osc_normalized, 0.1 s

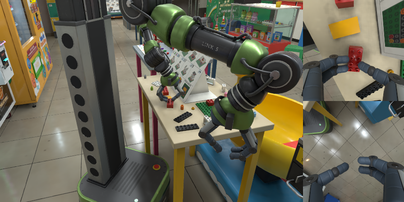R 577 -361 166, 0 0 -100, 100 0 0, 19, tips 0 -18 129, 12 17 131, -12 17 131. L 250 105 25, 0 0 -100, 95 32 0, 19, tips 0 18 130, 12 -18 131, -12 -18 131. Base. Camera 605 -820 542, -39 80 -46, 90 43 -3

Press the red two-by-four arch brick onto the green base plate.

[0.000, 0.000, 0.000, 0.000, 0.000, 0.000, 0.70, 0.000, 0.000, 0.000, 0.000, 0.000, 0.000, 0.000, 0.000, 0.000, -0.001, 0.000, -0.004, 0.000, 0.000, 0.000, 0.71, 0.000, 0.000, 0.000, 0.000, 0.000, 0.000, 0.000, 0.000, 0.000, 0.000, 0.000, 0.000]
